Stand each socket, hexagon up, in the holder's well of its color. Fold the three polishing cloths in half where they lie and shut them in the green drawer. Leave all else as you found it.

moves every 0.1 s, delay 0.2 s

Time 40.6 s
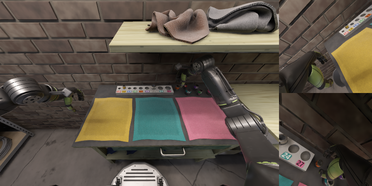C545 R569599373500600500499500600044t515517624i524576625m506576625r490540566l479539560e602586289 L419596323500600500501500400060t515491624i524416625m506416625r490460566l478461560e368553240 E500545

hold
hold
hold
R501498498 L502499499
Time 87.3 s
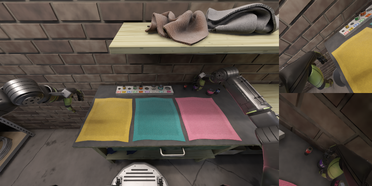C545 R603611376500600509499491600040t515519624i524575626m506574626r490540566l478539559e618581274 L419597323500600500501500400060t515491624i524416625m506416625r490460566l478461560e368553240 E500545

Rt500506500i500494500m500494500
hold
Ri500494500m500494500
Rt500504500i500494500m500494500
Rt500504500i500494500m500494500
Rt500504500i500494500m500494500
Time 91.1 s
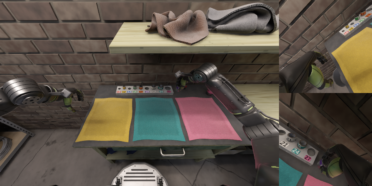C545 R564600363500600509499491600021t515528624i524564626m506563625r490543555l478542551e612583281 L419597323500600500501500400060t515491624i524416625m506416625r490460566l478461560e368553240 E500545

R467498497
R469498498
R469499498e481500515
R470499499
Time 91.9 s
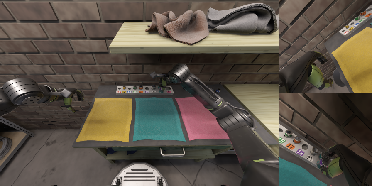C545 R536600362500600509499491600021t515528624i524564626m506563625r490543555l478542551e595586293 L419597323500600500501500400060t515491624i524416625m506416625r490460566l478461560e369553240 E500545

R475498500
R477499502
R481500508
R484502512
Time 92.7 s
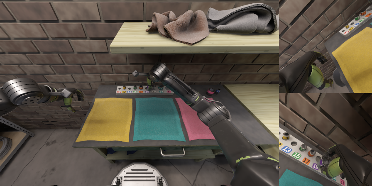C545 R516602367500600509499491600021t515528624i524564626m506563625r490543555l478542551e578586301 L419597323500600500501500400060t515491624i524416625m506416625r490460566l478461560e369553240 E500545

hold
R501499501
hold
hold
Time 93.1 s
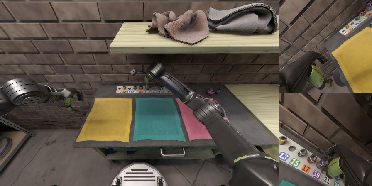C545 R514604372500600509499491600021t515528624i524564626m506563625r490543555l478542551e575585302 L419597323500600500501500400060t515491624i524416625m506416625r490460566l478461560e369553240 E500545

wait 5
R502498499
R502499499
hold
R501500499
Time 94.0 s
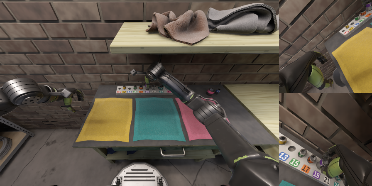C545 R514603372500600509499491600021t515528624i524564626m506563625r490543555l478542551e575585302 L419597323500600500501500400060t515491624i524416625m506416625r490460566l478461560e369553240 E500545

R501502499
R501503499
R501504499
R501504499
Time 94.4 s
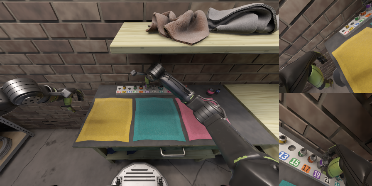C545 R514605372500600509499491600021t515528624i524564626m506563625r490543555l478542551e575586302 L419597323500600500501500400060t515491624i524416625m506416625r490460566l478461560e369553240 E500545

R501504499
R501504499e501499500
R501504499
R501503499500500500500
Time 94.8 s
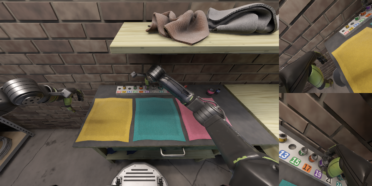C545 R514607372500600509499491600021t515528624i524564626m506563625r490543555l478542551e575587301 L419597323500600500501500400060t515491624i524416625m506416625r490460566l478461560e369553240 E500545

R501504499
R501504499
R501498499
R501498499t502516496i498489497
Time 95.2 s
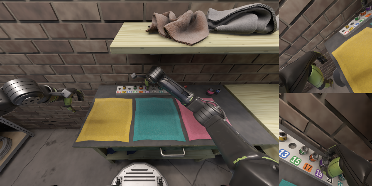C545 R514609372500600509499491600021t515528624i524564626m506563625r490543555l478542551e576587301 L419597323500600500501500400060t515491624i524416625m506416625r490460566l478461560e369553240 E500545

hold
hold
hold
hold
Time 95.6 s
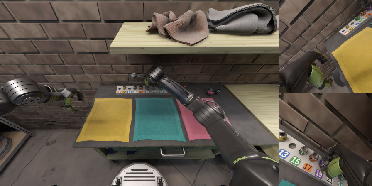C545 R514609372500600509499491600021t515528624i524564626m506563625r490543555l478542551e575587301 L419597323500600500501500400060t515491624i524416625m506416625r490460566l478461560e369553240 E500545

Rt502513497i499491497m500495498
Rt501505499i500497499m500498499
Rt500499500i500501500m500501500
Rt500497500i500503500m500503500
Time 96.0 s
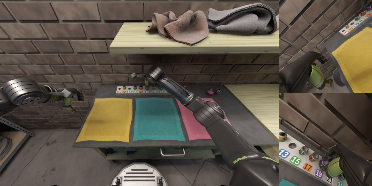C545 R514608372500600509499491600021t515527624i524564626m506563625r490543555l478542551e575587301 L419597323500600500501500400060t515491624i524416625m506416625r490460566l478461560e369553240 E500545

Rt500495500i499505500m500505500
Rt500493500i499509500m500509500r500499502l500499501
Rt500496500i500506500m500507500r500498506l501498505
Rt500499500m500504500r500498504l500498504
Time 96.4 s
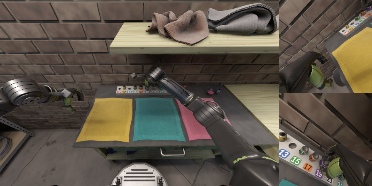C545 R514609372500600509499491600029t515524624i523568626m506567625r490543555l478542551e575587301 L419597323500600500501500400060t515491624i524416625m506416625r490460566l478461560e369553240 E500545

Rr500498507l501498506
Ri500499500
Rr500499505l501500504
Rr500500502l500500502
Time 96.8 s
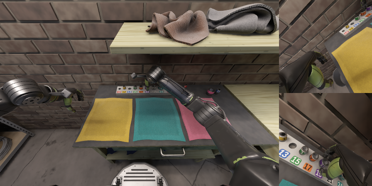C545 R514609372500600509499491600037t515521624i524573626m506573625r490540562l478539557e575587301 L419597323500600500501500400060t515491624i524416625m506416625r490460566l478461560e369553240 E500545

Rm500499500
Rr500500501
R501491499
R502482499t500503500i500497500m500497500
R507480498t500504499i500496499m500498499r500500499
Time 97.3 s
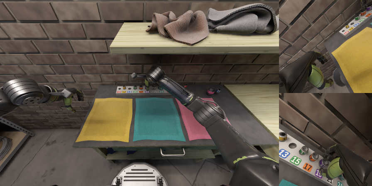C545 R514608372500600509499491600036t515521624i523572626m506572625r490540566l478539559e575587301 L419597323500600500501500400060t515491624i524416625m506416625r490460566l478461560e369553240 E500545

R514484497t500502500i500498500m500498500r500501500
R522489496t500504499i500497499m500498499r500500499
R527492496t500500501i500501500m500499500r500500501
R530495498
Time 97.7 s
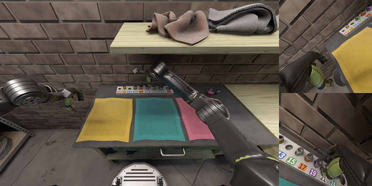C545 R518601372500600509499491600030t515524624i523569625m506570625r490540566l478539559e577584302 L419597323500600500501500400060t515491624i524416625m506416625r490460566l478461560e369553240 E500545

R531497500501500500500m500501501
R533499502
R535499503501500500500
R537499503e525497488
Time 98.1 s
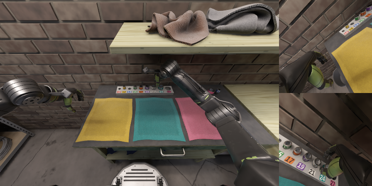C545 R533600372500600510499490599030t515524625i523570625m506570625r490540566l478539559e589585298 L419597323500600500501500400060t515491624i524416625m506416625r490460566l478461560e369553240 E500545

R537499503501500500500e525496487
R538498503502500500500
R538499503502500500500
R536500503
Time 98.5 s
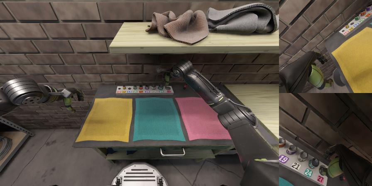C545 R547599374500599511499489599030t515524625i523570625m506570626r490540567l478539559e597583294 L419597323500600500501500400060t515491624i524416625m506416625r490460566l478461560e369553240 E500545

R536499503501500500500
R535499503502500500500
R533499502
R531499502501500500500
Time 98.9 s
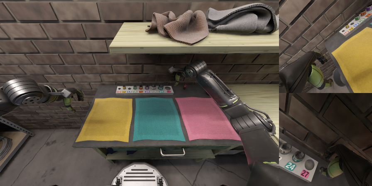C545 R563599376500599513499487599030t515524625i523570625m506570626r490540567l478539559e605583288 L419597323500600500501500400060t515491624i524416625m506416625r490460566l478461560e368553240 E500545

R528498502501500500500
R527500502
R525502502501500500500
R524503502
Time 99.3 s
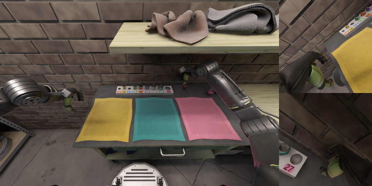C545 R576600377500599515499485599030t515524625i523570625m506570626r490540567l478539559e611581283 L419597323500600500501500400060t515491624i524416625m506416625r490460566l478461560e368553240 E500545

R521504501
R514502500
hold
R501499499
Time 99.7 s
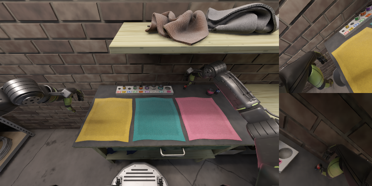C545 R585602378500599515499485599030t515524625i523570625m506570626r490540567l478539559e614581280 L419597323500600500501500400060t515491624i524416625m506416625r490460566l478461560e368553240 E500545

R500499499
hold
R500502499
R500506499
R500509499
R500510499e502501497
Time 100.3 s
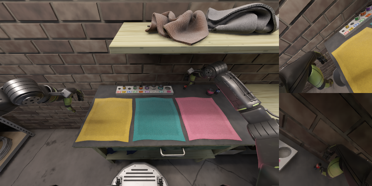C545 R586602378500599515499485599030t515524625i523570625m506570626r490540567l478539559e614581279 L419597323500600500501500400060t515491624i524416625m506416625r490460566l478461560e368553240 E500545

R500510499
R500509499501501500500
R500509499
R500508499
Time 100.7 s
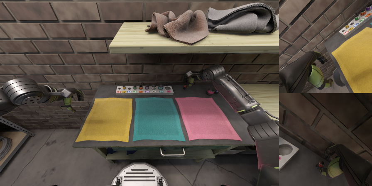C545 R586606378500599515499485599030t515524625i523570625m506570626r490540567l478539559e615582278 L419597323500600500501500400060t515491624i524416625m506416625r490460566l478461560e368553240 E500545

hold
R500500499
hold
hold
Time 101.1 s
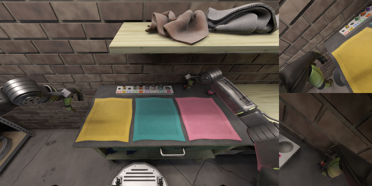C545 R586610378500599516500484599030t515524625i523570625m506570626r490540567l478539559e615583277 L419597323500600500501500400060t515491624i524416625m506416625r490460566l478461560e368553240 E500545

Rt500506500i500496500m500495500
Rm500494500
Rt500506500i500495500m500494500
Rt500505500i500495500m500494500
Rt500505500i500495500m500494500
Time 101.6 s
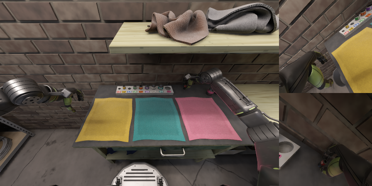C545 R586610378500599516500484599021t515529625i523566625m506565626r490540567l478539559e615583277 L419597323500600500501500400060t515491624i524416625m506416625r490460566l478461560e368553240 E500545

Rt500505500i500495500m500494500
Rt500506499i500495500m500494499
Rt500501500i500500499m500494500
Rt500504498i500498499m500499499
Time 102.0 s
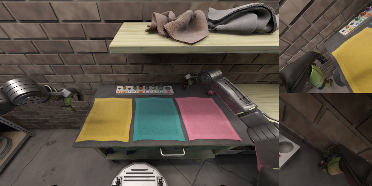C545 R586610378500599516500484599012t515533625i524561626m506558626r490540567l478539559e615583277 L419597323500600500501500400060t515491624i524416625m506416625r490460566l478461560e368553240 E500545

Rt501510497i499496498m500498498r500500498l501500499
Rt501513496i499494499m500497498r500500497l501500497
Rm500496498
Ri499493498r500500497l501500497
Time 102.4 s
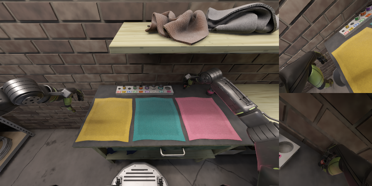C545 R586610378500599516500484599009t515535624i524561625m506556625r490540566l479539559e615583277 L419597323500600500501500400060t515491624i524416625m506416625r490460566l478461560e368553240 E500545

Rt502509497r500500497l501501497
Rr500500497
Rt502510497m500497499r500500497l500500498
Rr500500497l500500498
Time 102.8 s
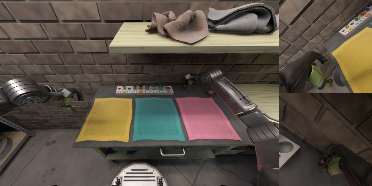C545 R586610378500599516500484599007t515536624i524561625m506556625r490540562l479539555e615583277 L419597323500600500501500400060t515491624i524416625m506416625r490460566l478461560e368553240 E500545

hold
R500492498
R499484497r499501498l500501499
R497480496
R495482495
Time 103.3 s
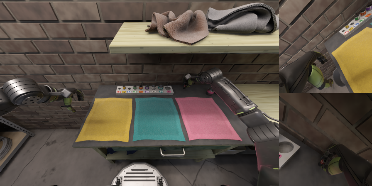C545 R586609378500599516500484599007t515536624i524561625m506555625r491540559l479540553e615583277 L419597323500600500501500400060t515491624i524416625m506416625r490460566l478461560e368553240 E500545

R490487492
R486493489m500498499r500501499l500501499
R483497486
R482497486
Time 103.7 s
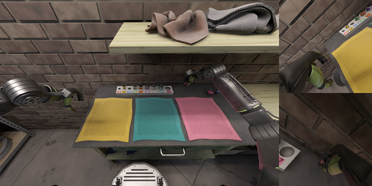C545 R583602376500599516500484599007t515536624i524561625m506555625r490541557l479541552e615581278 L419597323500600500501500400060t515491624i524416625m506416625r490460566l478461560e368553240 E500545

R481496486
R481496486i498493498r500502499
R479497487
R477498490
